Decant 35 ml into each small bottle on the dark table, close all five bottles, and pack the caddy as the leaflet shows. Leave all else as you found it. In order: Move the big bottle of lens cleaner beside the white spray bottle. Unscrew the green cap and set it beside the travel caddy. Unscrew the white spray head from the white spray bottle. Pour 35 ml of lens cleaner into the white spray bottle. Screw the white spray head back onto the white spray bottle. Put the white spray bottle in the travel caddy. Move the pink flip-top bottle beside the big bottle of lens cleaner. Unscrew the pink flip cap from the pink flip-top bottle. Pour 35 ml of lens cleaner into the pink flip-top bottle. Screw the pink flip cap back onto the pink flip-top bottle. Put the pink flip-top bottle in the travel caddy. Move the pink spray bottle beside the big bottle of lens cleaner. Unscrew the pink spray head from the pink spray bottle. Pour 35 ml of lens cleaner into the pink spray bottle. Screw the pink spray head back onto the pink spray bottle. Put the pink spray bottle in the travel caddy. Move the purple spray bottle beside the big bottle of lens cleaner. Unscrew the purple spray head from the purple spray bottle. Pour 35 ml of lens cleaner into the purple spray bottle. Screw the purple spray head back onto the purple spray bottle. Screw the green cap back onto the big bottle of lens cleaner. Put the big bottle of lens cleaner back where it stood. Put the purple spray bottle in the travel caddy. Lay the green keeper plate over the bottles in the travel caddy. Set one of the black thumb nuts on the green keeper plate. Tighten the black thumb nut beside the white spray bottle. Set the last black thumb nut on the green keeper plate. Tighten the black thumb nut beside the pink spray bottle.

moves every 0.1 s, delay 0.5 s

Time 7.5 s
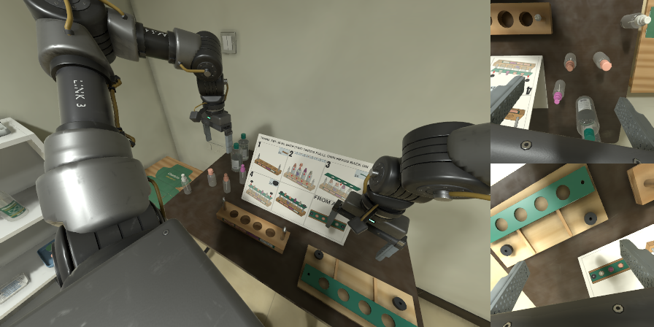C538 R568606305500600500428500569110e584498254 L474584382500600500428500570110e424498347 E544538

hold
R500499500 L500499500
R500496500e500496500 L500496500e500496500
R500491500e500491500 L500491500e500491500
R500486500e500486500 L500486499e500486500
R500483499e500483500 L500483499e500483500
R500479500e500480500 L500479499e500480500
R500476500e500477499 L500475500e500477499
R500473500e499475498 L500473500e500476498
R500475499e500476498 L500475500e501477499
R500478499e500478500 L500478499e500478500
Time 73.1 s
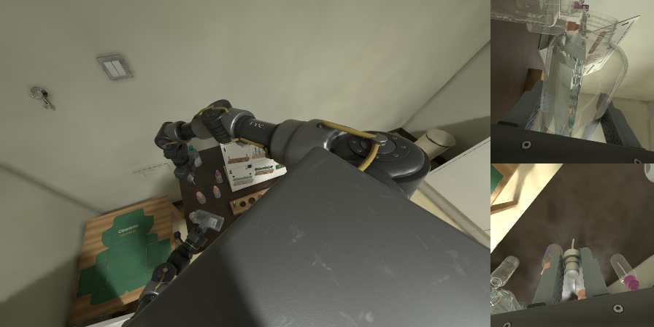C554 R430683358500600500521500598021e482583348 L459694313550502587510400497062e426642208 E456554

hold
hold
L500499500500500499500
hold
hold
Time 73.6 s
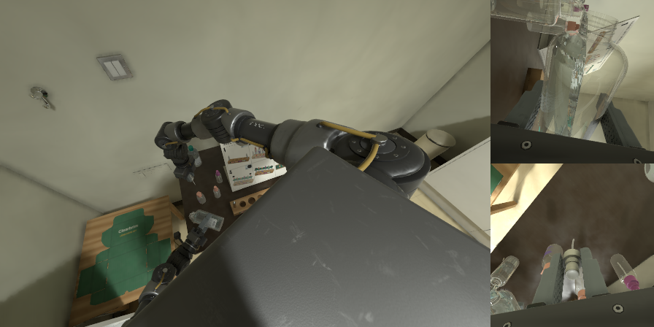C554 R430683358500600500521500598021e482583348 L459694313550502587509400497062e426642208 E456554

hold
hold
hold
hold
hold
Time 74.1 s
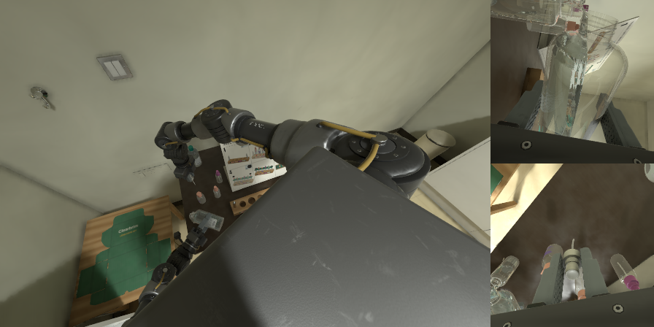C554 R430683358500600500521500598021e482583348 L459694313550502587508400497062e426642208 E456554

hold
hold
hold
hold
hold
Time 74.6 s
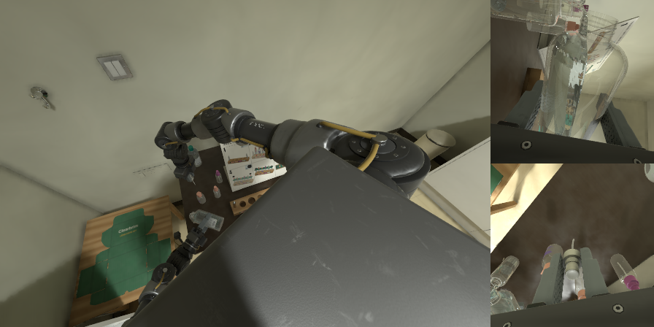C554 R430683358500600500521500598021e482583348 L459694313550502587508400497062e426642208 E456554

hold
hold
L500499500
hold
hold
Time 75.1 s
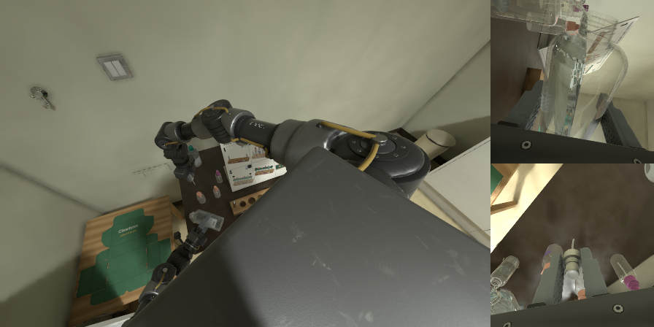C554 R430683358500600500521500598021e482583348 L459694313550502587508400497062e426642208 E456554

hold
hold
hold
hold
hold
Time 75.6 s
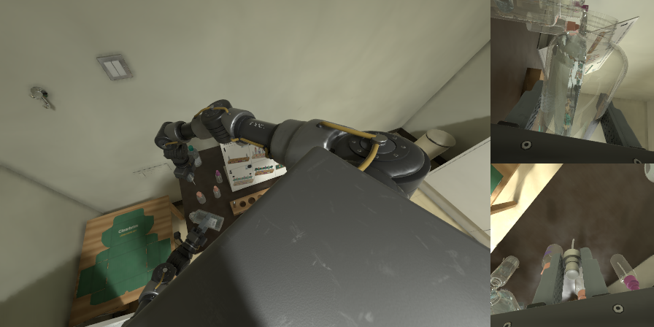C554 R430683358500600500521500598021e482583348 L459694313550502587508400497062e426642208 E456554

hold
hold
hold
hold
L500499500
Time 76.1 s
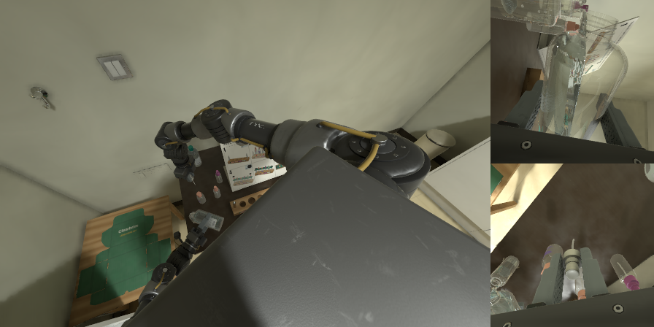C554 R430683358500600500521500598021e482583348 L459694313550502587508400497062e426642208 E456554

L500499500500500499500
L500500500500500500500
L500502500501500502500
L499503500502500505500
L499504500502500506500
